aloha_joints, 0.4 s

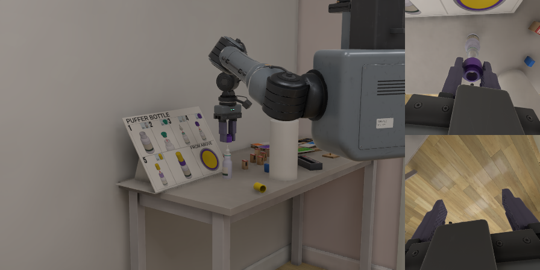R joints -24 145 22 83 -83 50 109, 483 -437 360, 0 0 -100, 0 -100 0, 94. L joints 109 8 -123 53 -78 33 152, 637 149 152, 0 0 -100, 32 -95 0, 32. Torso joints 467. Base. Camera -1174 917 510, 92 -34 -17, -35 -94 0
[1.901, 0.131, -2.140, 0.921, -1.354, 0.573, 2.650, 0.34, -0.417, 2.538, 0.392, 1.440, -1.450, 0.878, 1.905, 1.00, 0.467, 0.000, 0.000, 0.000]

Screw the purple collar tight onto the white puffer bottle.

[1.833, 0.145, -2.126, 0.930, -1.307, 0.513, 2.672, 0.29, -0.417, 2.538, 0.392, 1.440, -1.450, 0.878, 1.905, 1.00, 0.467, 0.000, 0.000, 0.000]
